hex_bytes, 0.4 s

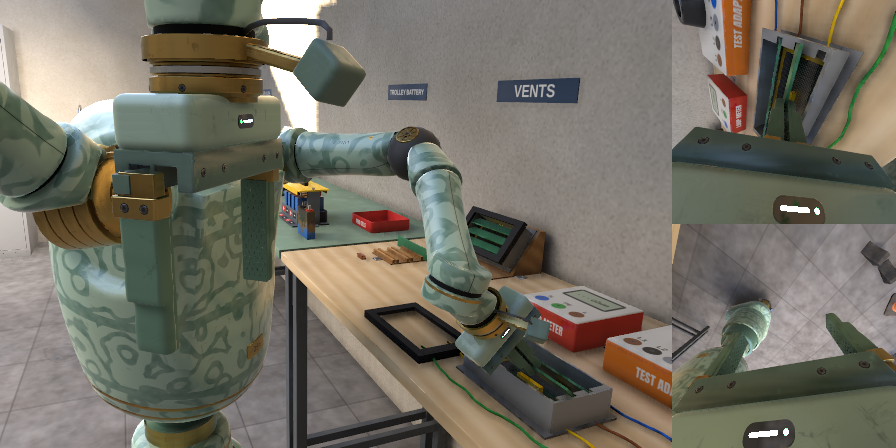R -75 120 315, 0 100 0, -30 0 -95, 110. L 290 377 707, 63 71 32, -66 71 -26, 3. Base. Camera 443, 0 23 97, 100 -2 0

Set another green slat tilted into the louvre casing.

8008008008008008000007F080A8FE7FD8867FEFFE800800800
